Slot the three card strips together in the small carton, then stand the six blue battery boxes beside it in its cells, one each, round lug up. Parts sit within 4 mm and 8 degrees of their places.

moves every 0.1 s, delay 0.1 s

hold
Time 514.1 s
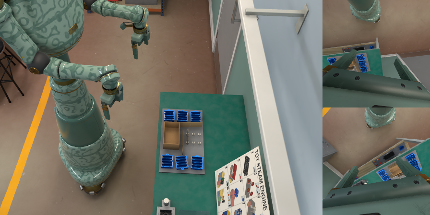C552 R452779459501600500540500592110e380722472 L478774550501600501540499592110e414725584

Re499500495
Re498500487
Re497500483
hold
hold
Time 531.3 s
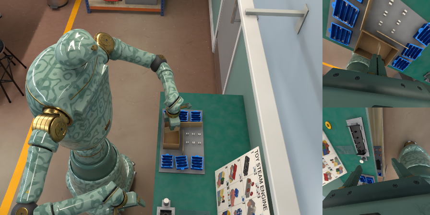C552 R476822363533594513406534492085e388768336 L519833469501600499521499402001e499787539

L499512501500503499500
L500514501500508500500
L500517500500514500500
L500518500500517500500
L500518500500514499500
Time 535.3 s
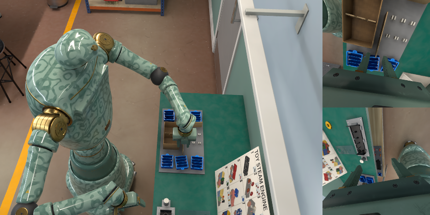C552 R477821363533594513406534492085e388768336 L532839447501600500600499496035e501783513

L500500500499500500500
hold
hold
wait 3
L499499501
hold
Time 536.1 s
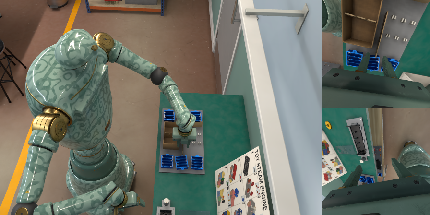C552 R477822363533594513406534492085e388768336 L532839447501600499600499496035e501783513

hold
L500499500
hold
L500501500500500500483
L500504499501500500500
L501509498
L501517498
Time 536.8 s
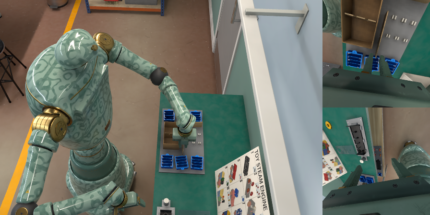C552 R476821363533594513406534492085e388768336 L533841447501600500600499496018e501784512

L501521498
L500519500
L500513500
hold
L499501500
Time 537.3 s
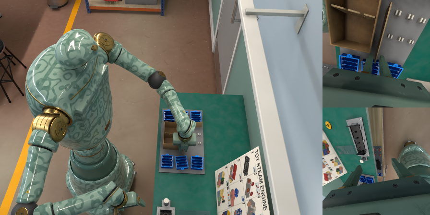C552 R477821363533594513406534492085e388768336 L533849446501600500600499496018e498787510

hold
hold
L500499500500500500482
hold
hold
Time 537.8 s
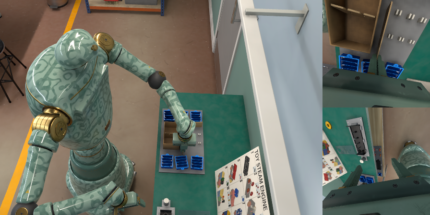C552 R477822363533594513406534492085e388768336 L533849446501600500600499496001e498787510

hold
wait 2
L500495501
L500487501
L499473500
L498461501
